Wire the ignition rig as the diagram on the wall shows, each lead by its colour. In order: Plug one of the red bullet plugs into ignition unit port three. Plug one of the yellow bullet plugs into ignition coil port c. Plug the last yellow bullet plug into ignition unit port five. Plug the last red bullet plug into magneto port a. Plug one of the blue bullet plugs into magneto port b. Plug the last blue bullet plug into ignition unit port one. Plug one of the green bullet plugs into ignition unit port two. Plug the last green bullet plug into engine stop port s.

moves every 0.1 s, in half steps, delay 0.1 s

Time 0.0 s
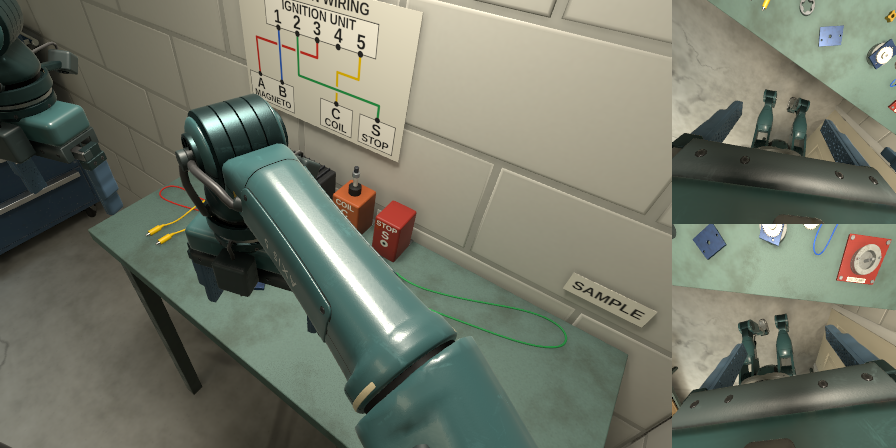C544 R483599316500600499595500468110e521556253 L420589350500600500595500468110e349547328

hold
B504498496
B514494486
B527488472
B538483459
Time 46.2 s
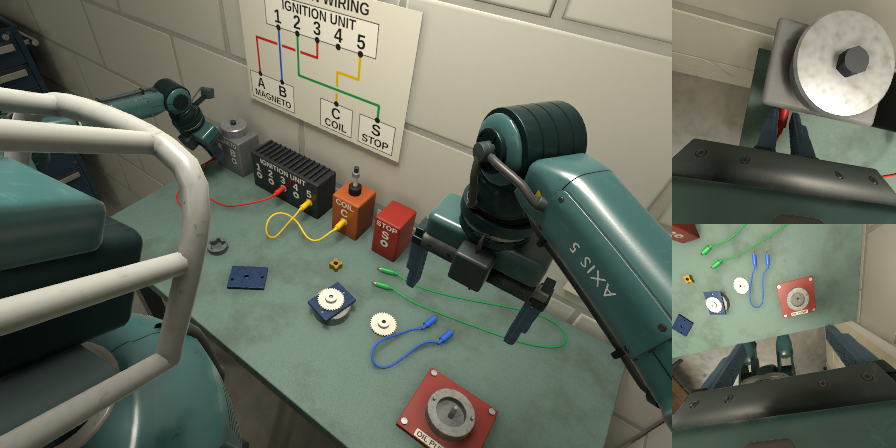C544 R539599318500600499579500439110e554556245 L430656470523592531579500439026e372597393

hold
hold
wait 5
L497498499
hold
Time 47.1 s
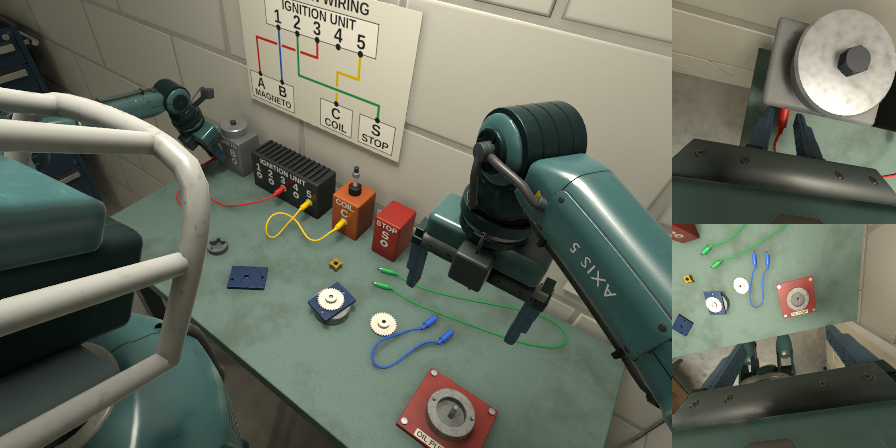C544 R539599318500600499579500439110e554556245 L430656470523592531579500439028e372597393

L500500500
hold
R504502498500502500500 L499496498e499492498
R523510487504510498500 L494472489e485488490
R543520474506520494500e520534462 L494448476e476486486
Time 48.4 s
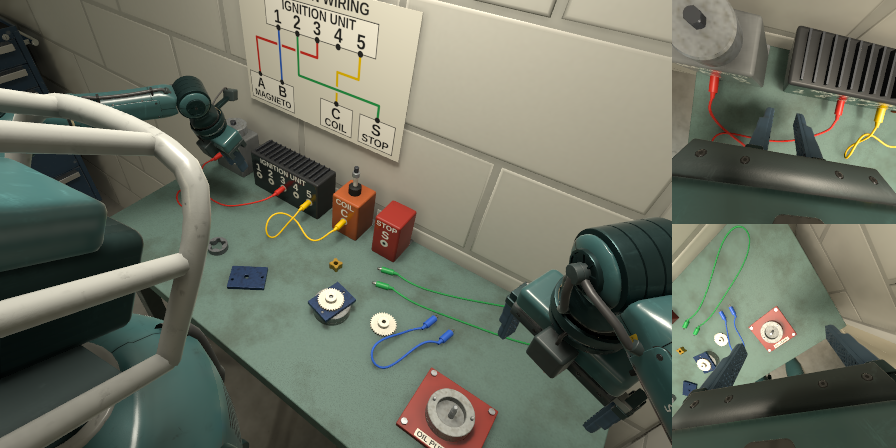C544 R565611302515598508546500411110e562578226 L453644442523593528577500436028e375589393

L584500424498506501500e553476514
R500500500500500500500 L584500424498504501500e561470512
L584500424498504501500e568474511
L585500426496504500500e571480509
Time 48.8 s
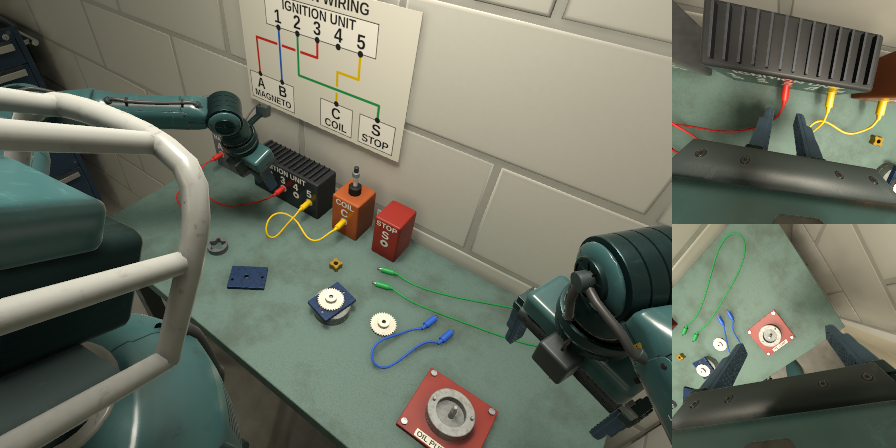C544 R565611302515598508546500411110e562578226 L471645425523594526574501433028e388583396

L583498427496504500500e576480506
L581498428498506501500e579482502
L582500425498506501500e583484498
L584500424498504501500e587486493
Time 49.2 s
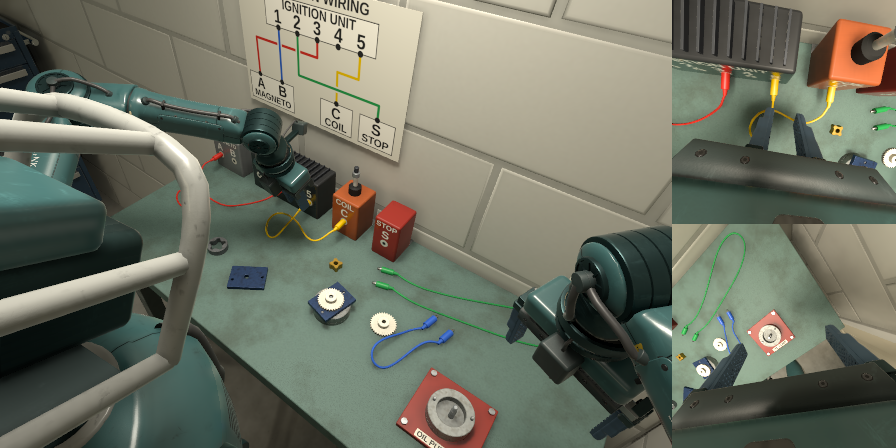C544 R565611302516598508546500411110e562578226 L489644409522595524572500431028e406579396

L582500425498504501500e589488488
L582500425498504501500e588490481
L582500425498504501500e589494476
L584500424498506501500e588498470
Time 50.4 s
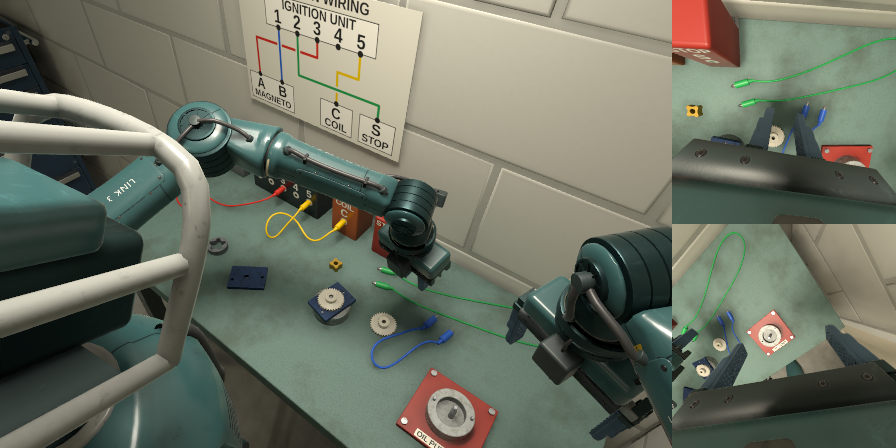C544 R565611302515598508546500411110e562578226 L544645359521596518565500424028e463583369

L534554470
L511556492500502500500
L500534500
hold
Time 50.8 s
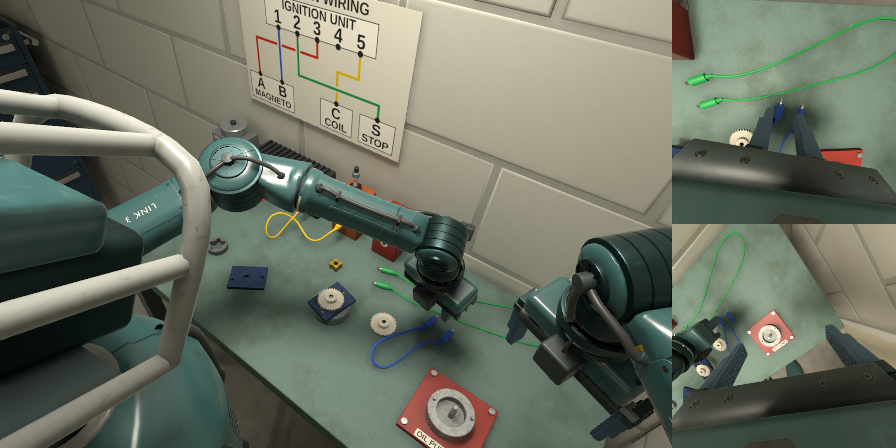C544 R565611302515598508546500411110e562578226 L550656353520597516563500423028e468589365

L501500502
L501500502
hold
hold
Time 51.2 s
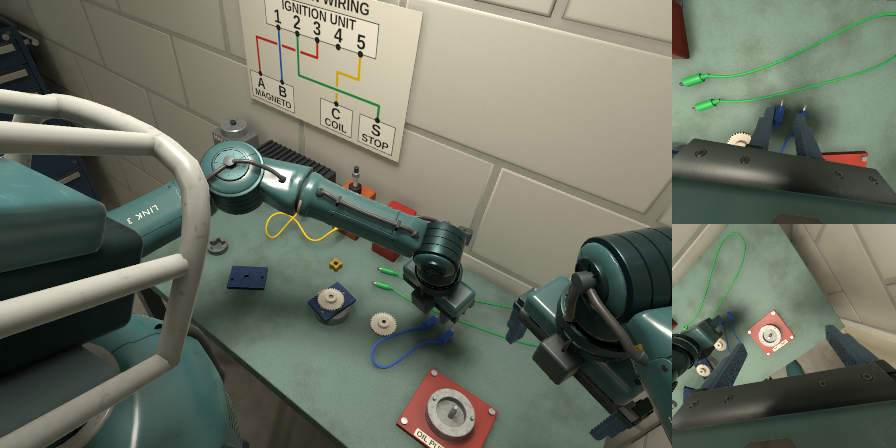C544 R565611302515598508546500411110e562578226 L550657354520597516563500423028e468590365

L494516501
L489534501500502500500
L492540502
L498534501
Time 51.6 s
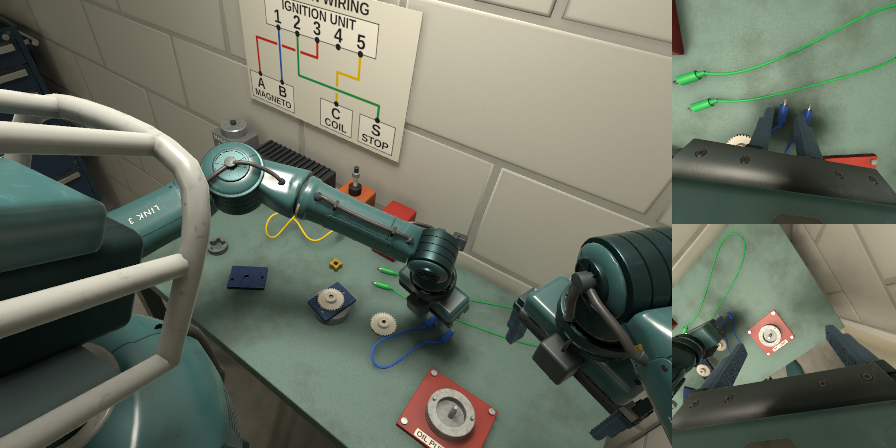C544 R565611302515598508546500411110e562578226 L549662354520597516563500422028e467592367

L499526498
L500516500
hold
hold
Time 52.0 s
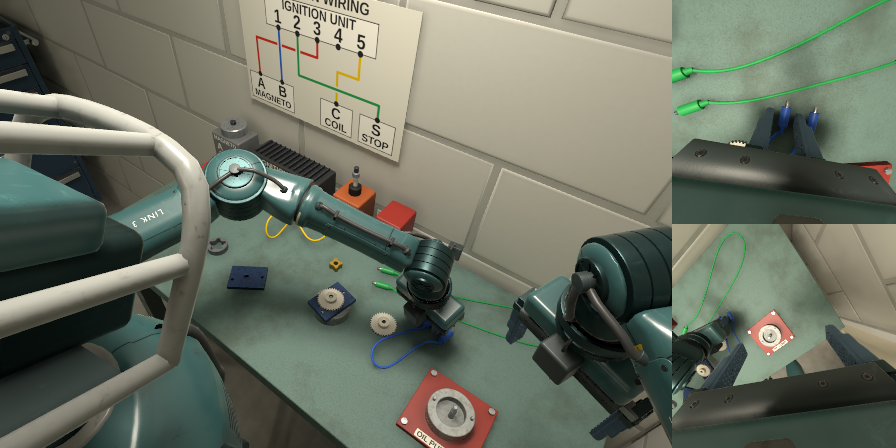C544 R565611302515598508546500411110e562578226 L548666354520597516563500422028e468594367

hold
L500500500500500500471
hold
hold
hold
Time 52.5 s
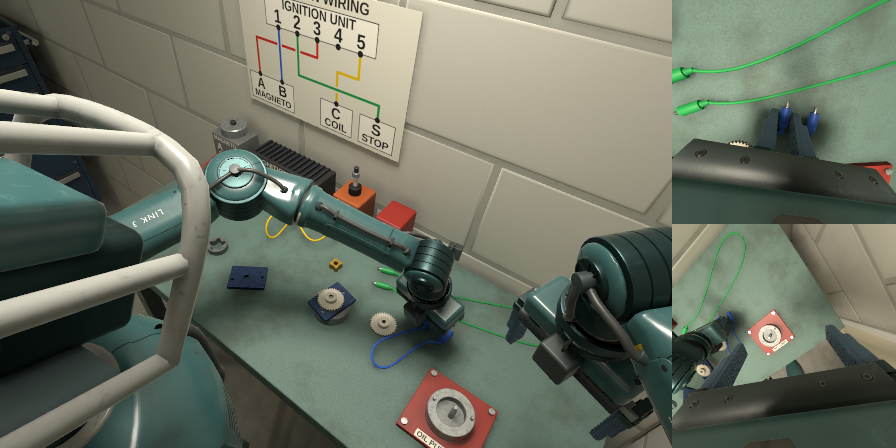C544 R565611302515598508546500411110e562578226 L548666354520597516563500422012e468594367

hold
hold
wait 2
L500468500e498476496
L500434500
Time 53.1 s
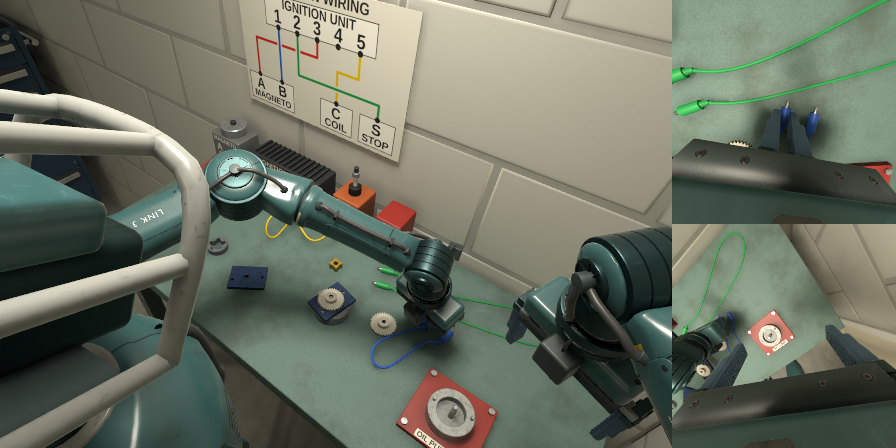C544 R565611302515598508546500411110e562578226 L549664354520597516563500422011e468592367

L499410498
L499400498
L500392500
L498390501e491448484
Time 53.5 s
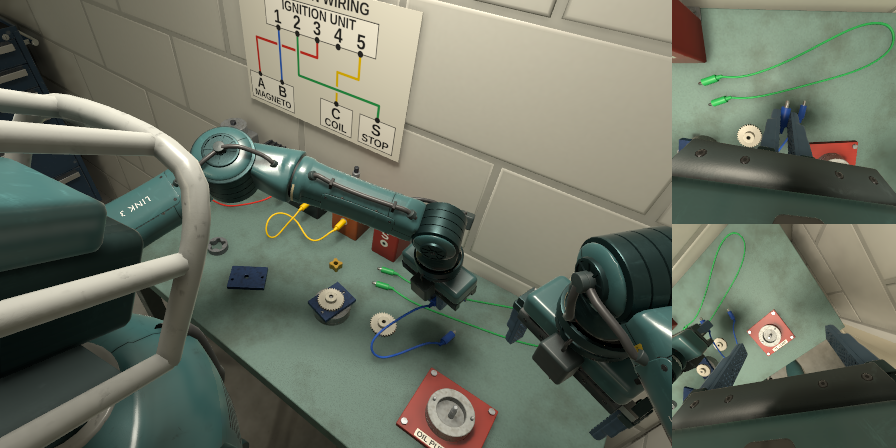C544 R565611302515598508546500411110e562578226 L548642354520597516563500422011e465583366

L497388504e491448480
L494386506500498500500e489452481
L484390513e483456489
L471396523500498500500e474456498
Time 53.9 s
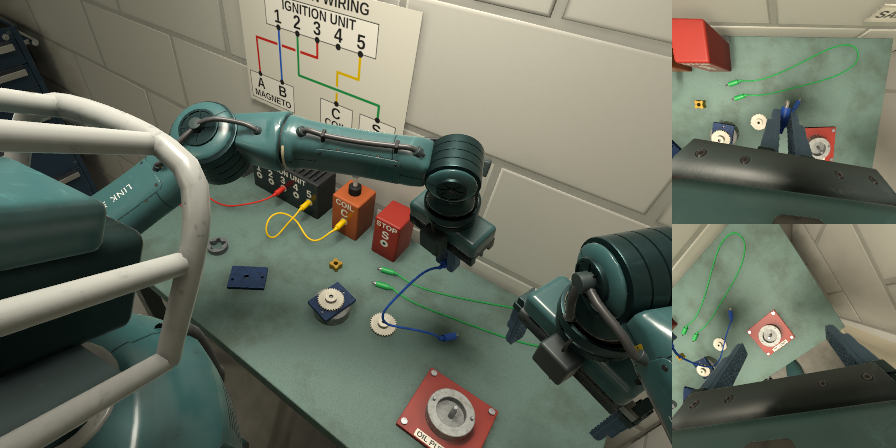C544 R565611302515598508546500411110e562578226 L547617355520597516563500422011e462571362

L457404535500498500500e463458511
L444416544500496500500e453460523
L434432554e442466536
L426444561500496500500e435472543
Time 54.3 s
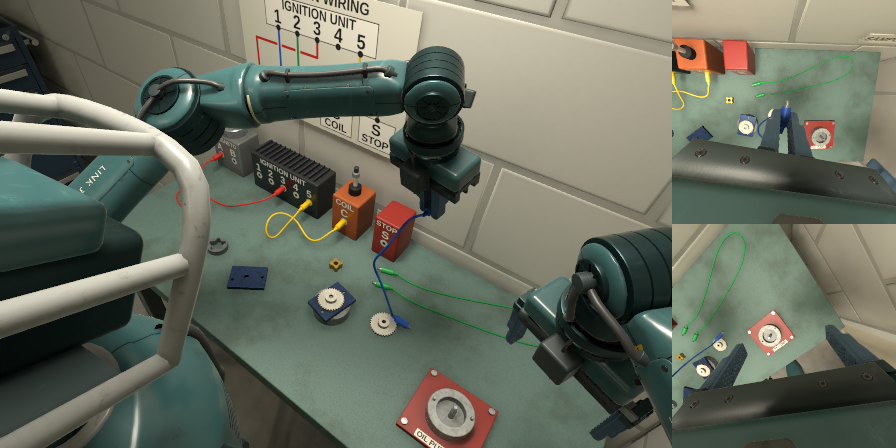C544 R565611302515598508546500411110e562578226 L535598365520596517565500424011e452563367

L420458567500494500500e428480548
L417470569499494503500e426488548
L413480571499496503500e423494547
L412484573500496500500e417498544
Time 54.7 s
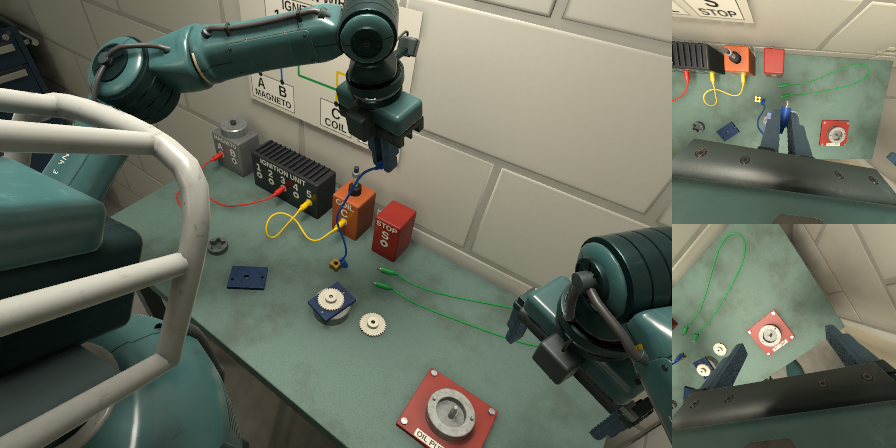C544 R565611302515598508546500411110e562578226 L517591380519597517567500426011e435560378

L412490573500494500500e418504538
L413494571501494502500e421508534
L413500571501494502500e422514532
L412504573e421518527
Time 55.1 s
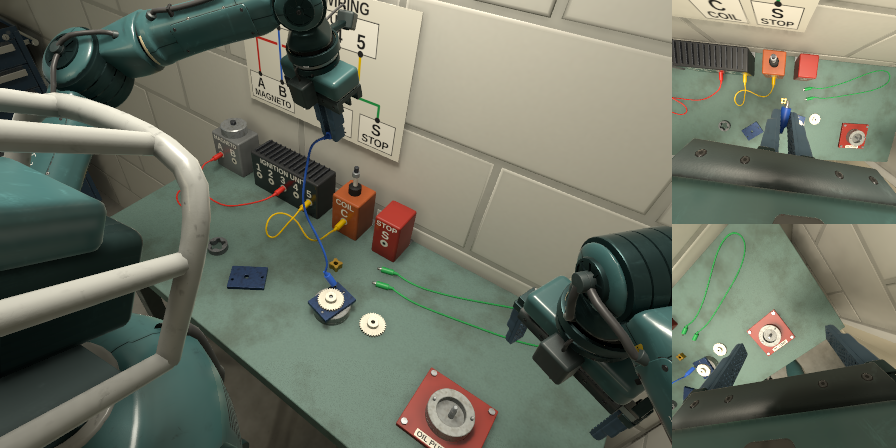C544 R565611302515598508546500411110e562578226 L497589396519596519571500429011e416561386

L412510573498496501500e423522522
L412514573498494501500
L411518571501494502500
L413522571501494502500
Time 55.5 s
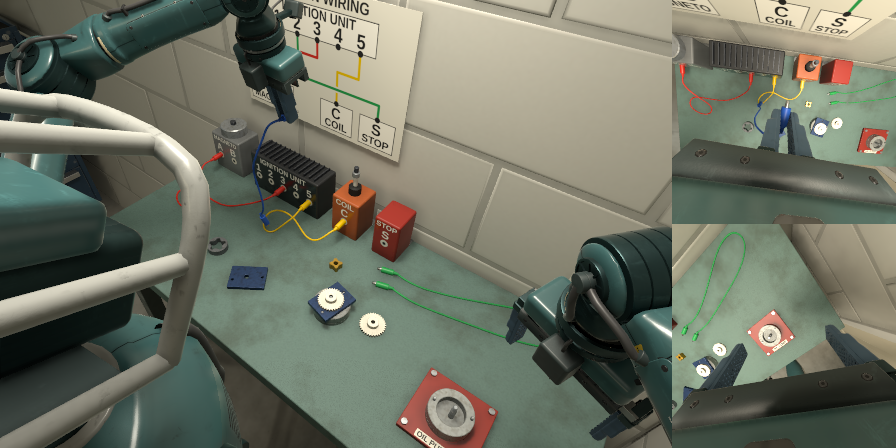C544 R565611302515598508546500411110e562578226 L478592412518597519573500432011e399567391

L415528570500494500500e433530507
L417532569500496500500e436530503
L417534569501496502500e442532502
L418538568501494502500
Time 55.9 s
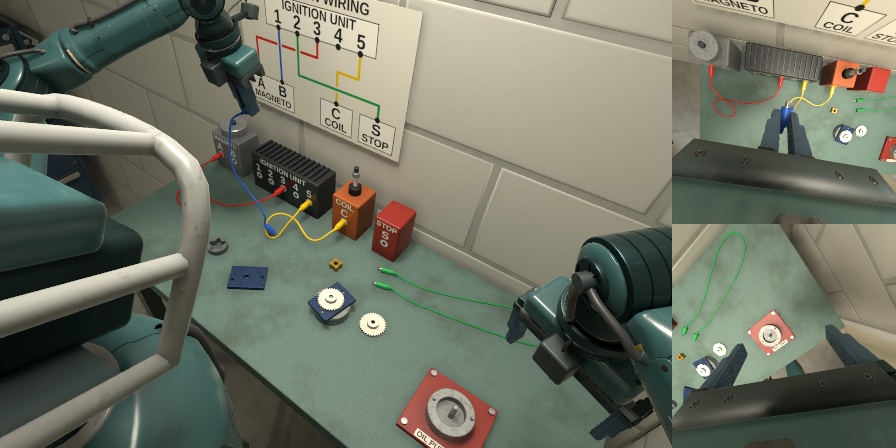C544 R565611302515598508546500411110e562578226 L459599427517597519575500434011e385575392

L418540568
L418544568500496500500
L426554564500494500500
L433566562e462532493
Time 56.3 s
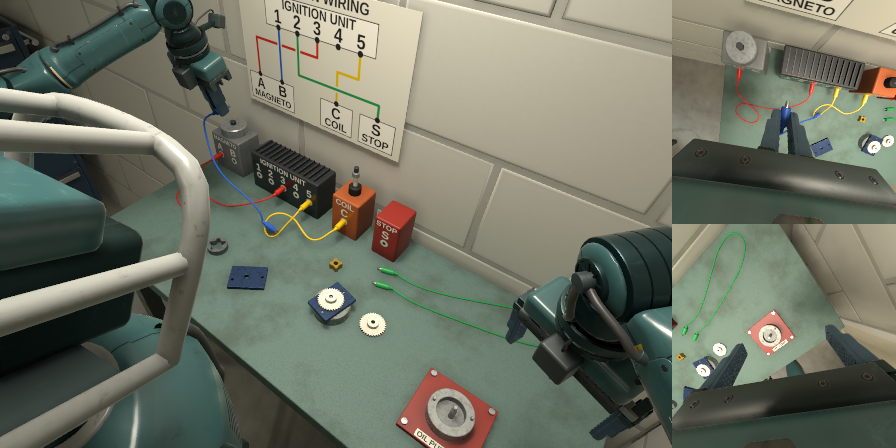C544 R565611302515598508546500411110e562578226 L442609442517597520578499437011e375583392

L448582551501496502500
L463594541
L481604528
L494608519
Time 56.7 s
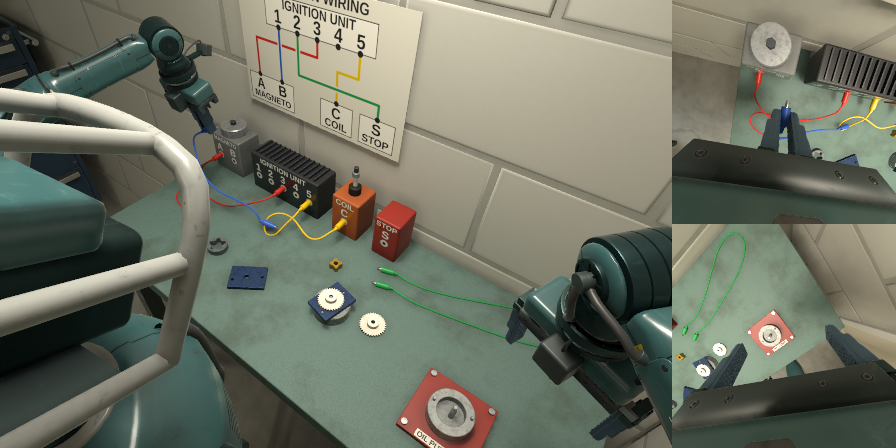C544 R565611302515598508546500411110e562578226 L434629451516597520579500439011e370591391

L503606514
L508600510e503522505
L508586507e505514504
L505564504
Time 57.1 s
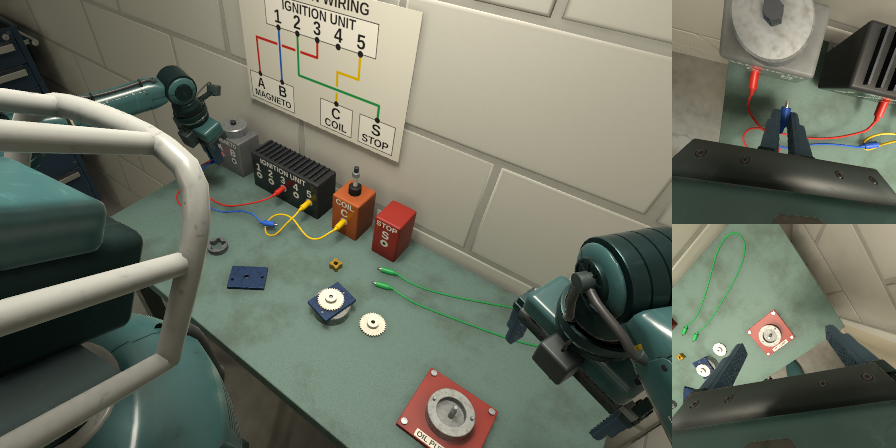C544 R565611302515598508546500411110e562578226 L435651454516597520579500439011e370597392

L502536504
hold
hold
hold
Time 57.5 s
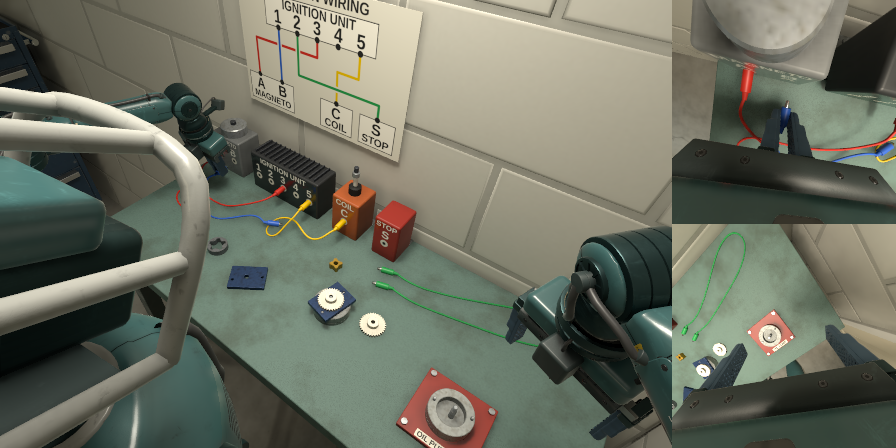C544 R565611302515598508546500411110e562578226 L435656454516597520579500439011e370598393

hold
hold
L502500512
L504500523500498500500
L509500525
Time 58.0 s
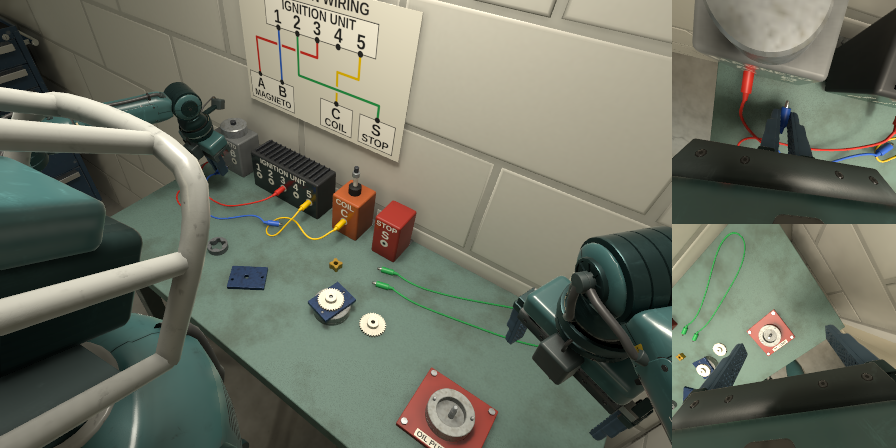C544 R565611302515598508546500411110e562578226 L435656456516597520579500439011e372598394

L513498520
L514498517
L514498517
L517498523503500501500
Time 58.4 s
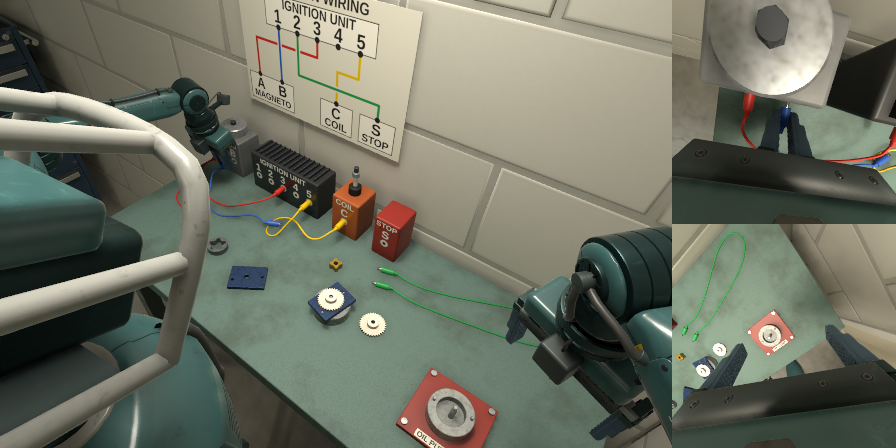C544 R565611302515598508546500411110e562578226 L438656460515597520580500439011e378598396

L523494526505500497500
L520492523
hold
hold
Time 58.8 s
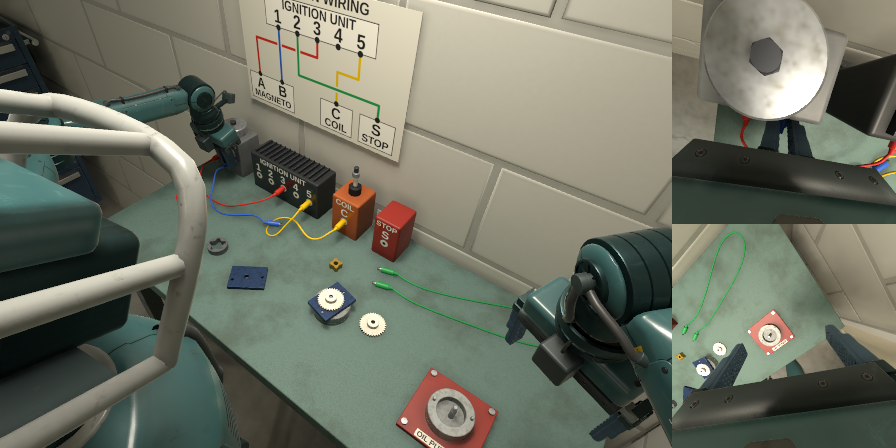C544 R565611302516598508546500411110e562578226 L439656462514597519579500439011e381598397

L507494508
L499498498
L498498496
hold
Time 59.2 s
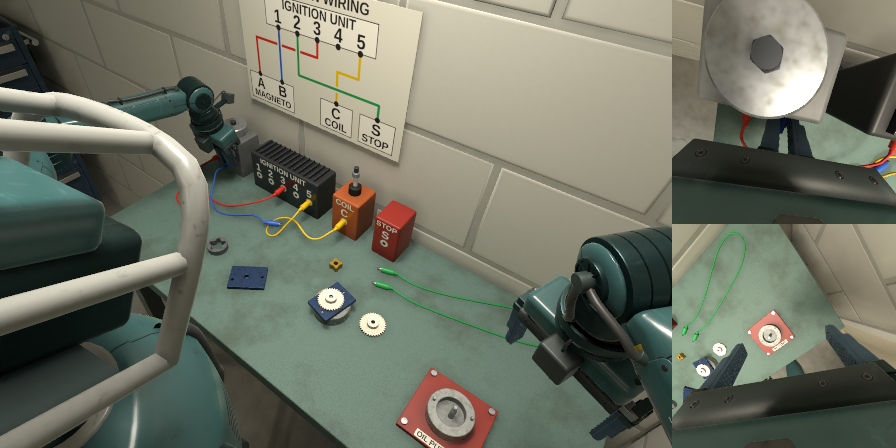C544 R565611302515598508546500411110e562578226 L439656462516596521580500439011e378598396

hold
L502496499500500500517
hold
L500498500
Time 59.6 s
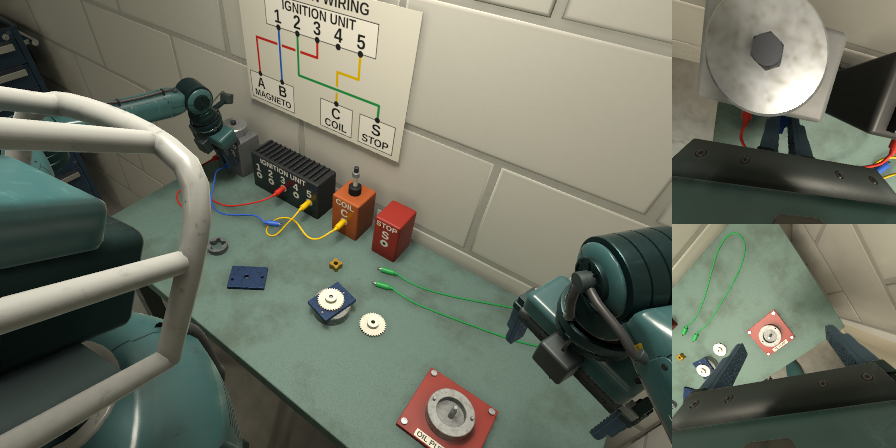C544 R565611302515598508546500411110e562578226 L439656462516596522580500439021e378598396

hold
hold
hold
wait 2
L492474490
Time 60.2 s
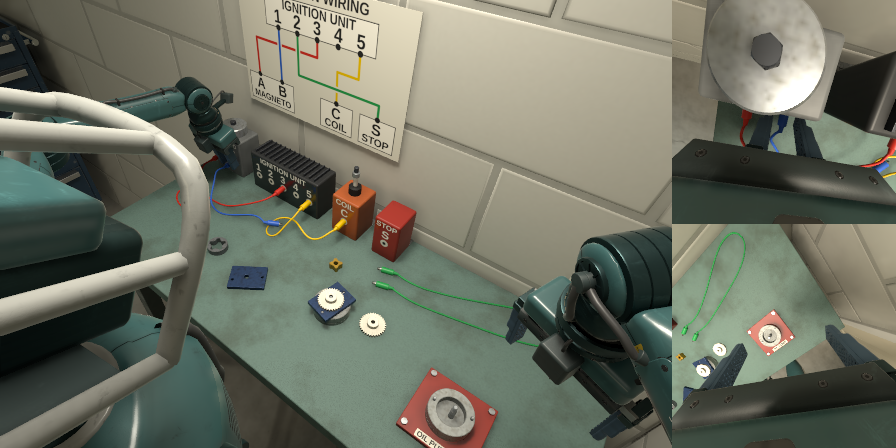C544 R565611302515598508546500411110e562578226 L439656462516596522580500440028e378598396

L492450477500504500500
L511448453496516502500e483476489
L534462433494530506500
L553478423492542507500
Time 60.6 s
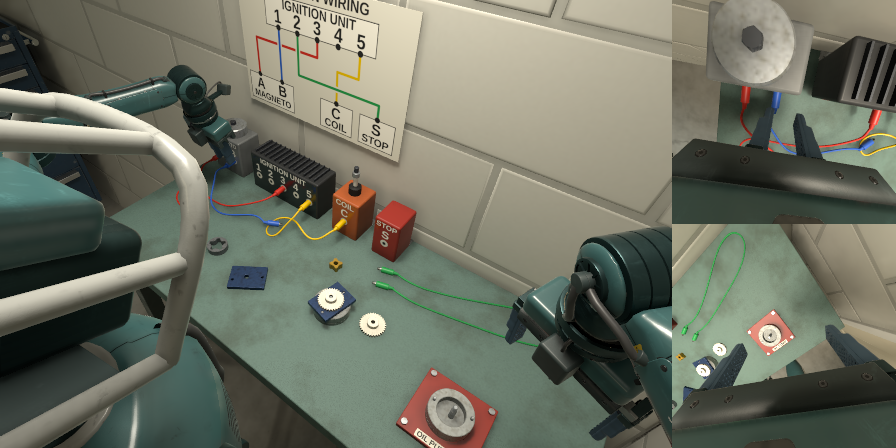C544 R565611302515598508546500411110e562578226 L441646452517597518572501430028e374594394

L565492419492548507500
L569500419493548508500
L573500417494548510500e541486512
L569502419495548512500e548484512
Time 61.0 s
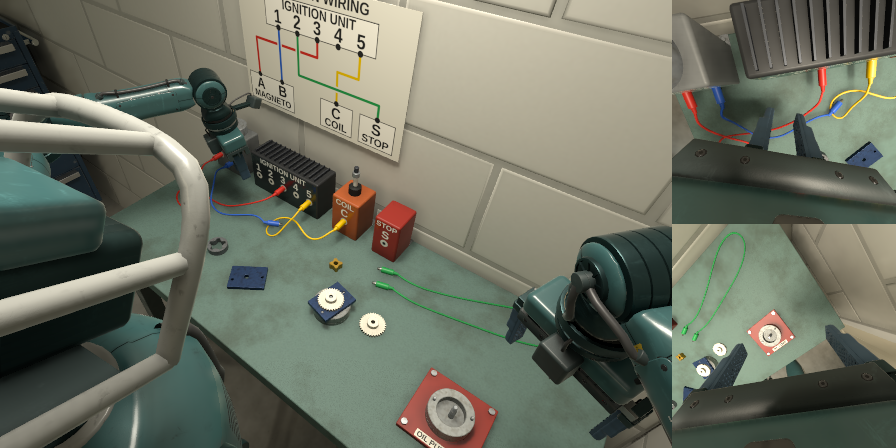C544 R565611302515598508546500411110e562578226 L456645434515599507542500409028e381592396

L568504419495550512500e550488511
L561520428496546509500e550496511
L548538442498540508500e544504510
L526552468498528505500e529512507
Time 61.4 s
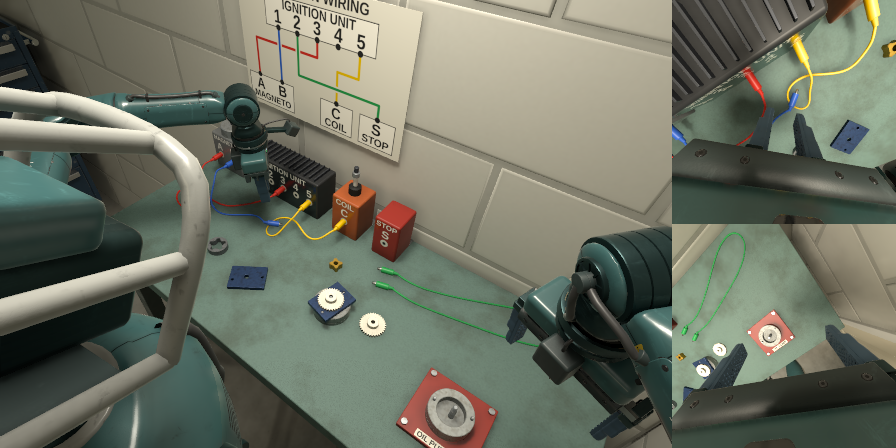C544 R565611302515598508546500411110e562578226 L469649419509600501508500400028e391591399

L508552489499516503500
L499532498
L500510500
hold
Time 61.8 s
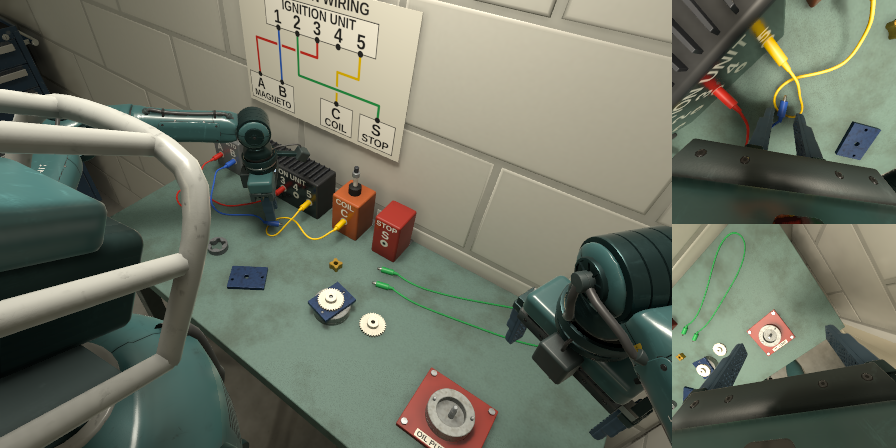C544 R565611302515598508546500411110e562578226 L470656417507600500501500400028e393593399

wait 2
L499506503500500500489
L497512504501500502500
L496518502
L498520501
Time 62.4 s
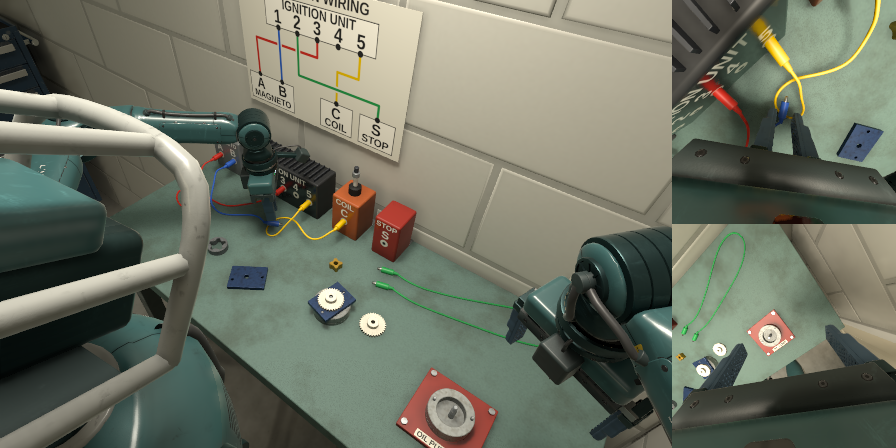C544 R565611302515598508546500411110e562578226 L469658418507600500501500400017e393594399

L500522500
L500522500
L500522500
L500518500
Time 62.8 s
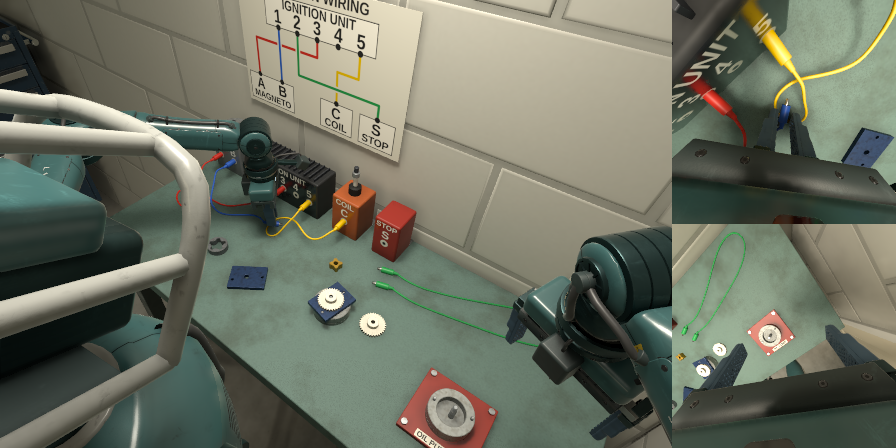C544 R565611302515598508546500411110e562578226 L469663418507600500501500400017e394596400

L500514500
L500512500
hold
hold
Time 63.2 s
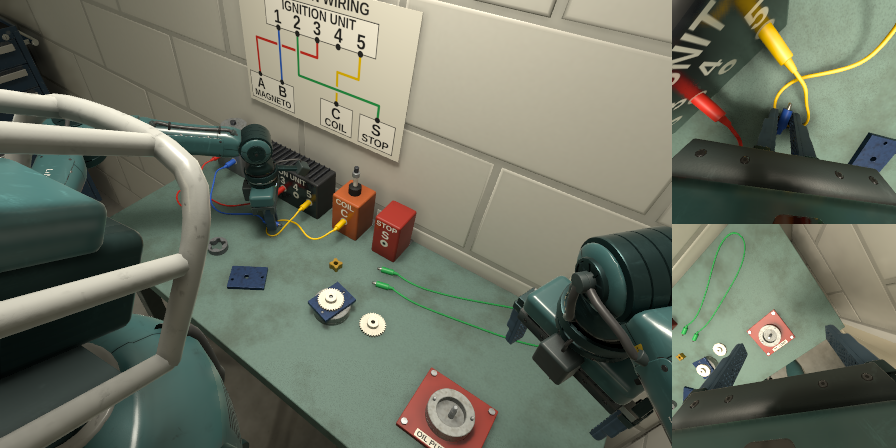C544 R565611302515598508546500411110e562578226 L469666418507600500501500400017e394597400

hold
hold
hold
L500504500500500500483
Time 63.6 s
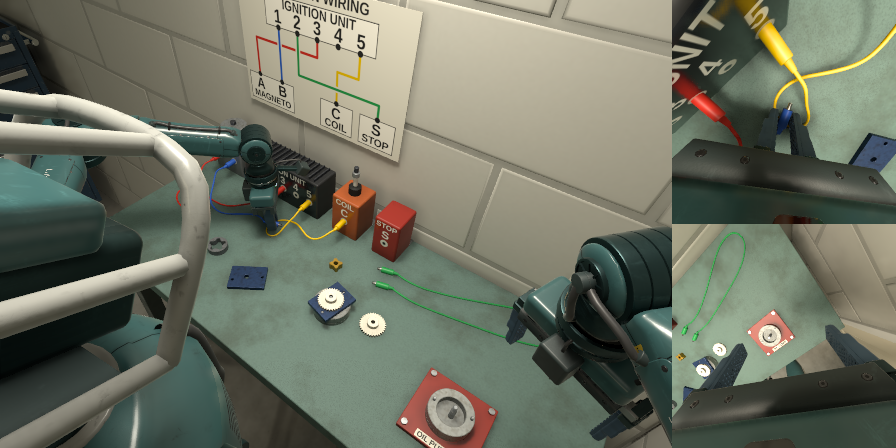C544 R565611302515598508546500411110e562578226 L469666418507600500501500400017e394597400

hold
hold
hold
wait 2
L499472498
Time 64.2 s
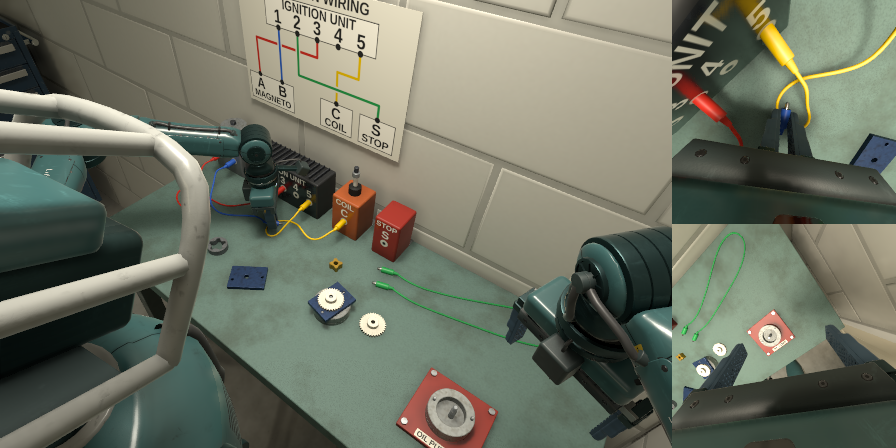C544 R565611302515598508546500411110e562578226 L469666418507600501501501400011e394597400

L497440499498498501500
L490418510499484498500e484466493
L479418523502468495500e474464489
L465440535501452490500
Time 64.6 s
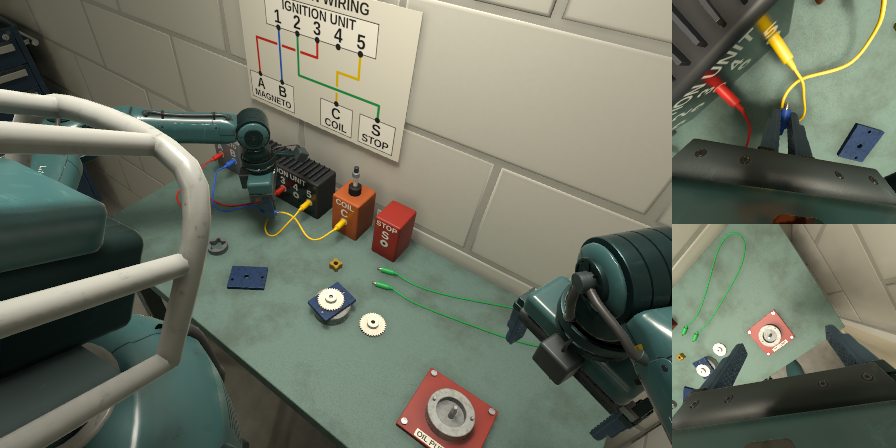C544 R565611302515598508546500411110e562578226 L468652419508600501510500400011e390591398

L452468545501438490500
L447488549503432489500
L450502550506434490500
L454518553507436492500
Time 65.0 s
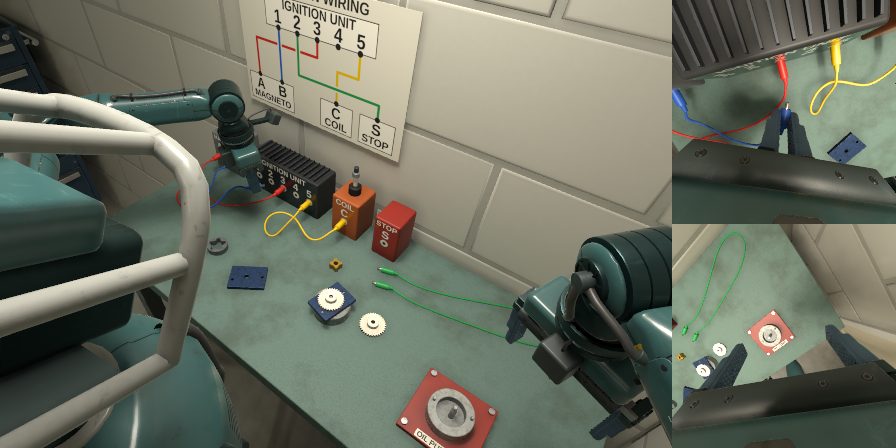C544 R565611302515598508546500411110e562578226 L458646429514599508554500416011e379592396

L464534552505444493500
L486546542504466495500e501508502
L505548529504486498500
L509530516
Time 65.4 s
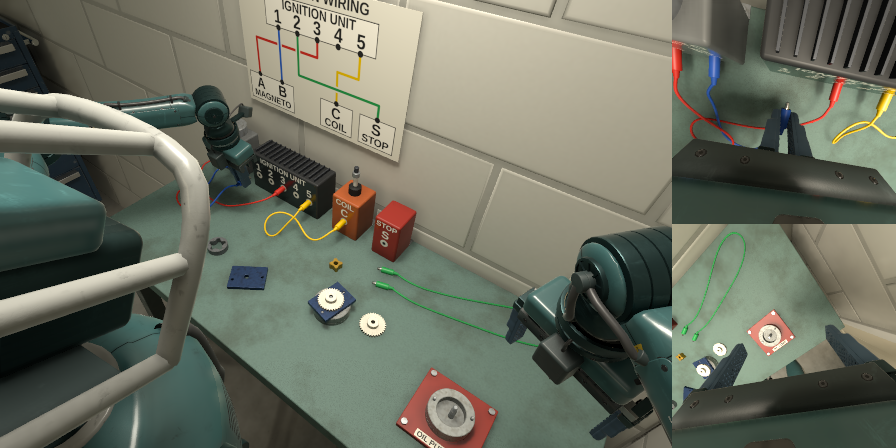C544 R565611302515598508546500411110e562578226 L452654439513598517579500438011e379595396

hold
hold
hold
hold
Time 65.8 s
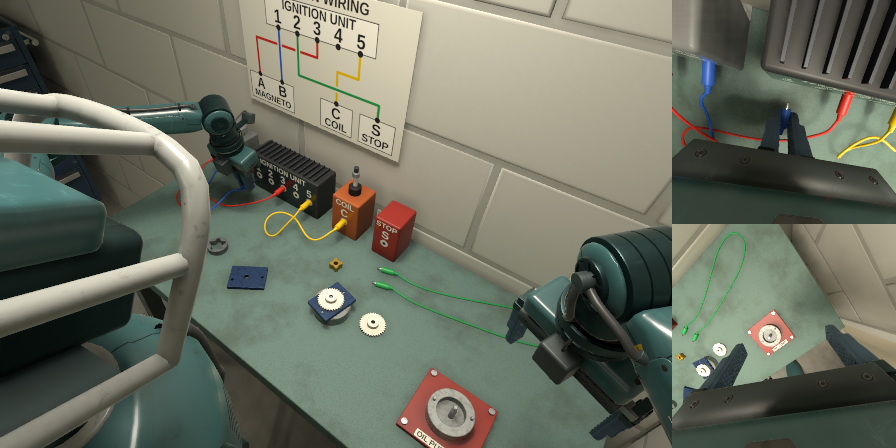C544 R565611302515598508546500411110e562578226 L453657440514598517579500439011e379595396

L502498512
L505496525498500501500
L509498525
L512500521
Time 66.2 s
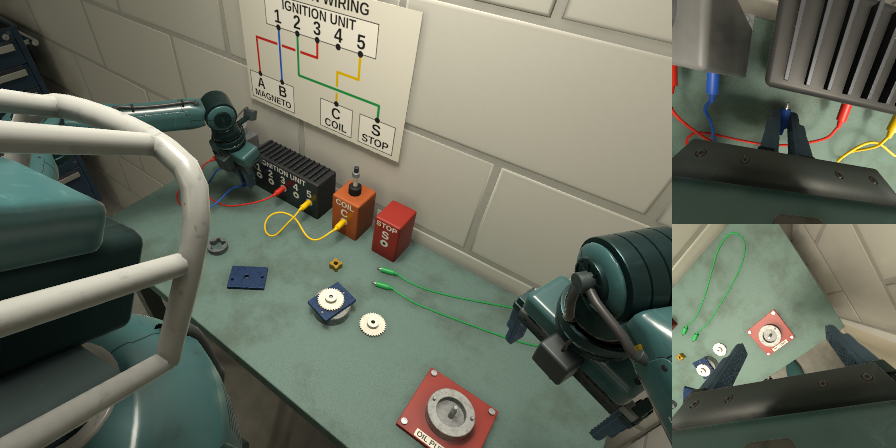C544 R565611302515598508546500411110e562578226 L454656444513598516579500439011e382595397

L512500518
L514498517502498499500
L518498520
L522494527505500497500
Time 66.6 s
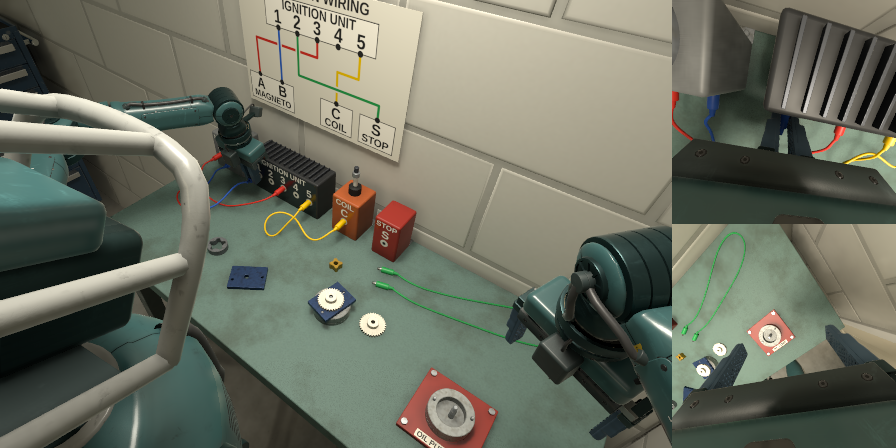C544 R565611302516598508546500411110e562578226 L456656448512598516580500440011e387595398

L520494523
hold
hold
L507496508
L500498500
